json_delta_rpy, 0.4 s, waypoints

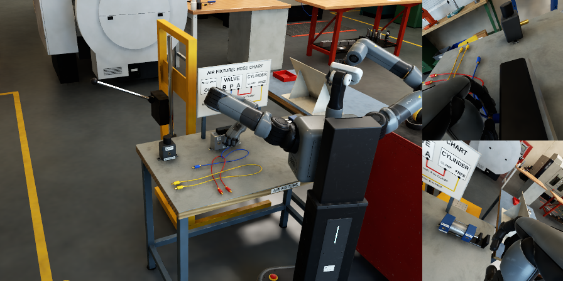R 401 -153 363, -1 4 -100, 100 7 -1, 12, tips 17 26 107, 26 67 109, 6 44 75, -13 40 67. L 457 328 33, 18 4 -98, 67 -74 9, 0, tips 15 -38 106, 25 -55 110, 6 -45 64, -14 -43 56. Base. Camera -1375 719 1070, 87 -14 -48, -14 -99 3

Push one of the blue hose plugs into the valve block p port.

{"right": {"position": {"x": 4.0, "y": 0.7, "z": -1.4}, "rotation": {"roll": 0.0, "pitch": 0.2, "yaw": 0.0}, "thumb": {"thumb_x": 0.1, "thumb_y": -0.1, "thumb_z": 0.0}, "index": {"index_x": -0.2, "index_y": 0.2, "index_z": 0.1}, "middle": {"middle_x": 0.0, "middle_y": 0.0, "middle_z": -0.6}, "ring": {"ring_x": 0.0, "ring_y": 0.0, "ring_z": 0.1}}, "left": {"position": {"x": -0.8, "y": -1.6, "z": -0.3}, "rotation": {"roll": 0.0, "pitch": -0.2, "yaw": -0.2}, "thumb": {"thumb_x": 3.8, "thumb_y": -8.6, "thumb_z": -4.8}, "index": {"index_x": -1.1, "index_y": 12.9, "index_z": -7.6}, "middle": {"middle_x": 0.0, "middle_y": -0.1, "middle_z": 0.0}, "ring": {"ring_x": 0.1, "ring_y": -0.1, "ring_z": 0.6}}, "base": {"forward": 0.3, "left": 0.0, "turn_left": -0.1}}
